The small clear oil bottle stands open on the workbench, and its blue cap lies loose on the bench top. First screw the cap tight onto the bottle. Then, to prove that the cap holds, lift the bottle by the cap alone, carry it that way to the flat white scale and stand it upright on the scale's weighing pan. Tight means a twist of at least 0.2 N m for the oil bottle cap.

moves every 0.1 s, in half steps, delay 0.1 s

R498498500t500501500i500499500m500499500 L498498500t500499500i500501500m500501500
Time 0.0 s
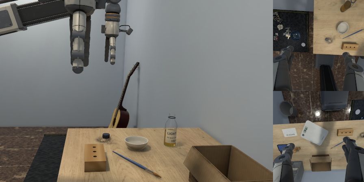C510 R474508371500600500481500598126t500425646i512574647m488574647e450456374 L476512506500600500519500402126t500575645i512426647m488426647e453459499

R498500512500496500500t500509500i500491500m500491500 L498500502500502496500t500491500i500509500m500509500
R499506532500488500500t500512500i500488500m500488500 L498504506498504490500t500488500i500512500m500512500
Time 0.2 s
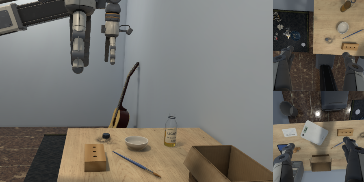C510 R474508371500600500481500598126t500426646i512573647m488573647e450456374 L476512506501600500519500402126t500574646i512427647m488427647e453459499

R500516558500478500500t500511500i500489500m500489500 L497510514499506484500t500489500i500511500m500511500
R501524580500468500500t500508499i500490499m500490499 L499518520497508476500t500492500i500511500m500511500
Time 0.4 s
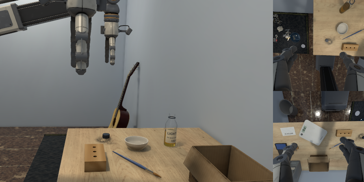C510 R474509375500600500476500597111t500435646i512563647m488563647e450457376 L476513507505600500518499402112t500565646i512436647m488436647e451459500

R500528594500462500500t500507500i500489500m500489500 L499522520497510472500t500493500i500511500m500511500
R500528598500460500500t500506500i500489500m500489500 L499522522495512470500t500494500i500511500m500511500
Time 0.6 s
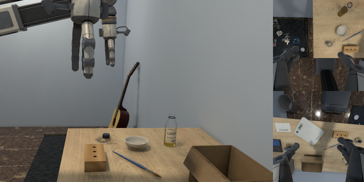C510 R474512383500600499465501594101t500440646i512558647m488558647e450459382 L477515509513599499514497401102t500561646i512442647m488442647e447461502

R500530598502462500500t500506500i500488500m500488500 L499522520497512470500t500494500i500504500m500504500
R502530598502462498500t500507500i500489500m500489500 L501522522497512470500t500494500i500504500m500504500
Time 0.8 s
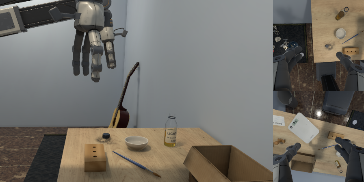C510 R474515393500600499452501588091t500443646i512551647m488551647e450461391 L477517511523597497510494401091t500557646i512448647m488448647e442465504

R502532596502462498500t500508500i500489500m500489500 L501524520497512470500t500495500i500499500m500499500
R502532596500462500500t500508500i500495500m500495500 L499524520495512472500t500498500i500506500m500506500
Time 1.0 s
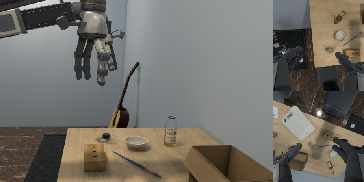C510 R475519403500600499441501581080t500447646i512544647m488544647e451464398 L478520513533594495505493400087t500553646i512449647m488449647e436468506

R502534596500462500500t500509500i500495500m500495500 L499524518495512470500i500503500m500503500
R502534596502460500500t500509500i500495500m500495500 L499526518497510470500t500499500i500500499m500500499
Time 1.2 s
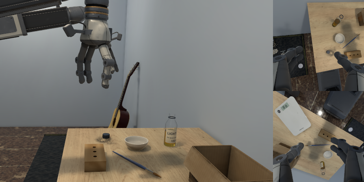C510 R475522413500600499431501572071t500452646i512540647m488540647e451467406 L478522515541591492500491400084t500552646i512451647m488451647e431472509

R500536594502460500500t500509500i500496500m500496500 L501526518497510470500t500490500i500506500m500506500
R500538594502462500500t500501500i500496500m500496500 L501526516497512472500t500497500i500500499m500500499
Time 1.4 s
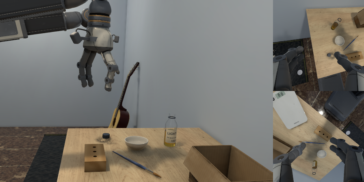C510 R476526423500600499422500562063t500458646i512538647m488538647e452470415 L479525517550586489495490401083t500552646i512452647m488452647e427477512

R502540594500462498500t500508499i500491499m500491499 L501526518495512470500t500495499i500505500m500505500
R502540592502462498500t500503499i500498499m500498499 L499526516495512470500t500503499i500498500m500498500
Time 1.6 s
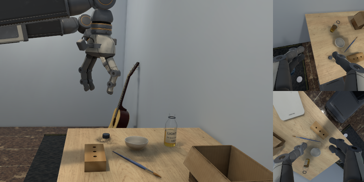C510 R476530432500600499414500551059t500460646i512536647m488536647e452473422 L479528518558580486490490401075t500547646i512454646m488454646e423482515

R502540592502462500500t500511498i500494499m500494499 L499528514497510470500
R503542590502462500500t500499500i500504500m500504500 L500528512497510472500i500497500m500497500
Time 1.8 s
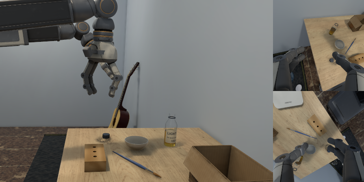C510 R477535442500600500408500539051t500464645i512532646m488532646e453477431 L480531520565574482485490402076t500547645i512454646m488454646e419488518

R503546590500460500500 L502528512497512470500t500501500
R501548588500460500500 L502528512497512470500
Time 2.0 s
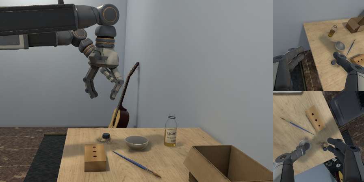C510 R477539451500600500404500526049t500466645i512532646m488532646e454480438 L480534521571567479480490402079t500549645i512453646m488453646e416493520

R501552588502462500500 L502530510497512470500
R501554584502462498500 L500530508495512472500
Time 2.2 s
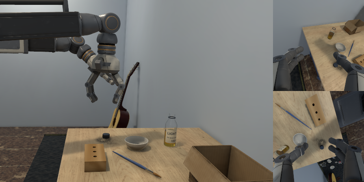C510 R477544460500600499401500512055t500463645i512535646m488535646e455485446 L480537523577559475475492403080t500549645i512452646m488452646e413500523

R501558580502462498500 L500532506495512472500
R503562578500462500500 L500532504497510470500
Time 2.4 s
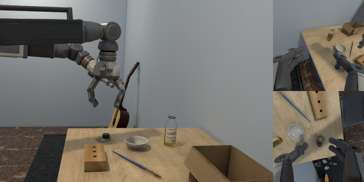C510 R478550468500600500400500499055t500463645i512535646m488535646e455489454 L481540523581551471470493405080t500549645i512452646m488452646e411506525

R503562570500464500500 L500530502497510472500
R502560558502468500500 L500524500497510474500
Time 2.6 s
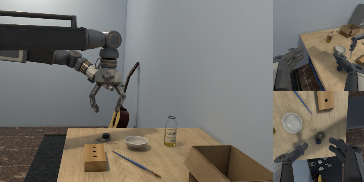C510 R478557476500600499401500486055t500463645i512535646m488535646e456495461 L481543524585542468466495406080t500549645i512452646m488452646e409513527

R498554544502472500500 L500520498497508478500
R499546532502476500500 L498518496499506482500
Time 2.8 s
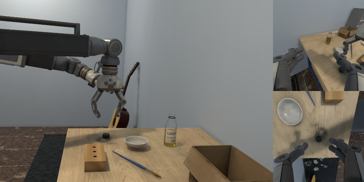C510 R478563482500600500403500476055t500463645i512535646m488535646e457500467 L481546524587534464463497407080t500549645i512452646m488452646e409519529

R499538522500482498500 L498514496498506488500
R499528514500488498500 L498508498500504490500
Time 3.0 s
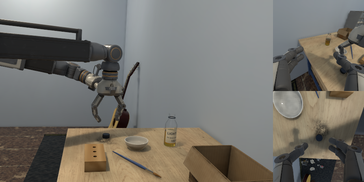C510 R478568485500600500405499468055t500463645i512535646m488535646e458505470 L481548524588529462461499408080t500549645i512452646m488452646e408524530

R498516508500492500500 L500502498500502494500
R498504502 L498500498
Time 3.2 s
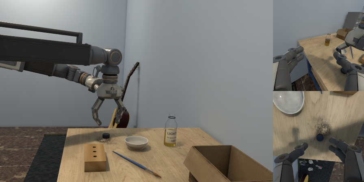C510 R479571487500600499407500464055t500463645i512535646m488535646e457507472 L481549524588526461460500408080t500549645i512452646m488452646e408526531

hold
hold
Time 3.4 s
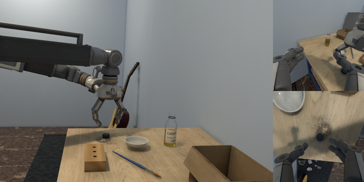C510 R478572487500600499407500463055t500463645i512535646m488535646e458508472 L481549523588526461460500409080t500549645i512452646m488452646e408527531

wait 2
L498496498
R498494498 L498494496
hold
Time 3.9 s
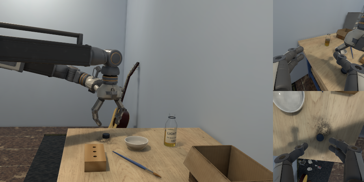C510 R478572487500600500407500463055t500463645i512535646m488535646e458508472 L481549523588526461459500409080t500549645i512452646m488452646e408527531

L498494496
hold
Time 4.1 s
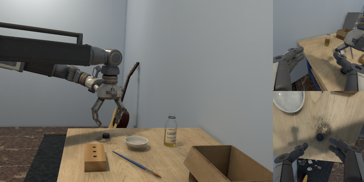C510 R478571487500600500407500463055t500463645i512535646m488535646e458508472 L481549523588526461459500409080t500549645i512452646m488452646e408527531

hold
hold
R496508496t500508500i500495500m500495500
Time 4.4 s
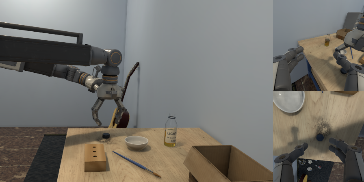C510 R478571487500600500407500463055t500463645i512535646m488535646e458508472 L481549523588526461459500409080t500549645i512452646m488452646e408527531

R496522494t500510500
R496538494t500505500
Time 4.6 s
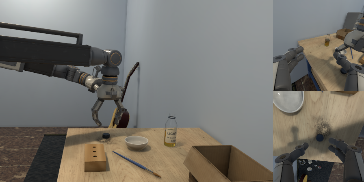C510 R478573486500600500407500463050t500466645i512534646m488534646e458508472 L481549523588526461459500409080t500549645i512452646m488452646e408527531

R496544496t500504500i500495500m500495500
R496542496
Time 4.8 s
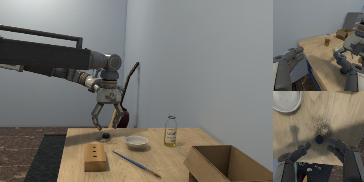C510 R478577486500600500407500463043t500470645i512531646m488531646e457512471 L481549523588526461459500409080t500549645i512452646m488452646e408527531

R498532498t500505500i500496500m500496500
R500522498t500505500i500496500m500496500
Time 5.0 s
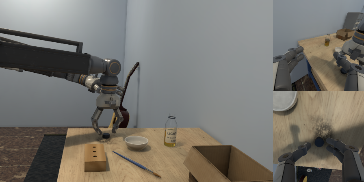C510 R478581486500600500407500463039t500472645i512528646m488528646e457516471 L481549523588526461459500409080t500549645i512452646m488452646e408527531

R500512498t500505500i500496500m500496500
R498504498i500496500m500496500
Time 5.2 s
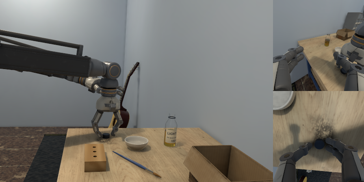C510 R478583486500600500407499463034t500475645i512526646m488526646e457518471 L481549523588526461459500409080t500549645i512452646m488452646e408527531

Rt500501500i500500501m500500501
Rt500504499i500498500m500498500
Rt500506498i500496499m500496499
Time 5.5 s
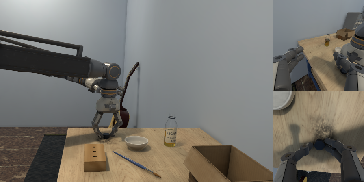C510 R478584486500600500407500463030t500477645i512524646m488524646e457519471 L481549523588526461459500409080t500549645i512452646m488452646e408527531

Rt500507499i500495499m500495499
Rt500505499
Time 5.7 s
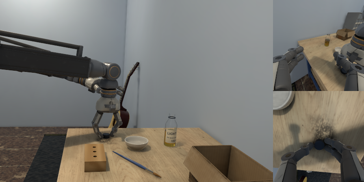C510 R478584486500600500407500463026t500480644i512523646m488523646e457519471 L481549523588526461459500409080t500549645i512452646m488452646e408527531

Ri500496499m500497499
Rt500504499m500496499
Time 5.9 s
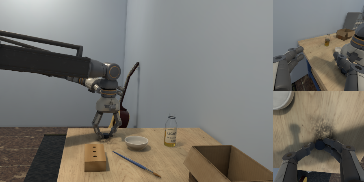C510 R478584486500600500407500463021t500482644i512521646m488521646e457519471 L481549523588526461459500409080t500549645i512452646m488452646e408527531

hold
hold
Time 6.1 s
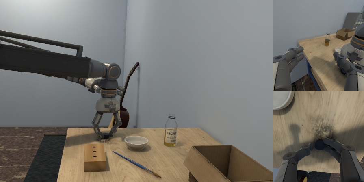C510 R478584486500600500407500463021t500483644i512520646m488521646e457519471 L481549523588526461459500409080t500549645i512452646m488452646e408527531

R498486498 Lt500494500i500505500m500505500
R498472498
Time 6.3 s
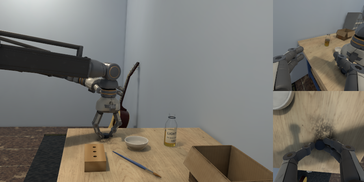C510 R478584486500600500407500463020t500483644i512520646m488520646e457519471 L481549523588526461459500409080t500549645i512452646m488452646e408527531

R498454496 Li500505500m500505500
R498442492 Li500504500m500504500
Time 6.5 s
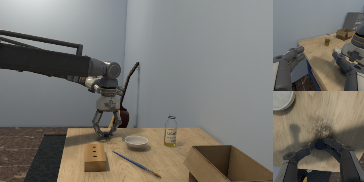C510 R478582486500600500407500463020t500483644i512520646m488520646e457517471 L481549523588526461459500409073t500545645i512455646m488455646e408527531

R497426484 Lt500497500
R495412476 L500498496t500491500i500507500m500507500
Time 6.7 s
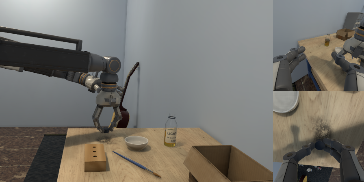C510 R478577485500600500407500463020t500483644i512520646m488520646e457512470 L481549523588526461459500409069t500544645i512457646m488457646e408527531

R493408466 L511504484t500497500i500502500m500502500
R492410458 L523512469t500501500i500499500m500499500
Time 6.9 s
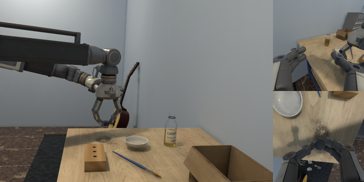C510 R477568483500600500407500463020t500483644i512520646m488520646e456505469 L481549523588526461459500409064t500541645i512460646m488460646e408527531

R492416450 L542522448500498500500
R490420448 L555528432
